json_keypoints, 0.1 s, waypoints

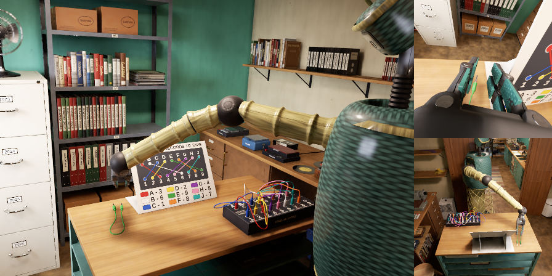R 1084 -117 961, 54 -53 -65, -69 -72 1, 31. Camera 12 920 1575, 50 -82 -26, -85 -53 5
{"arm": {"points": [1019.0, -52.8, 1038.6, 1101.7, -98.4, 960.3, 1066.6, -134.9, 960.9]}}

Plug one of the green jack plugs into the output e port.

{"arm": {"points": [1021.1, -55.0, 976.0, 1102.8, -97.2, 894.8, 1068.6, -134.6, 895.7]}}
